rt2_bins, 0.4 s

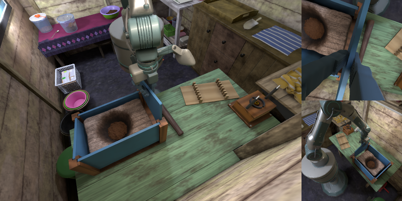R 522 -29 1065, 0 1 -100, -21 98 0, 9. Base. Camera 862 -79 1504, -56 8 -83, 22 97 -6

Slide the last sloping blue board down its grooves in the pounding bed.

0 128 128 112 128 128 128 255 128 128 128
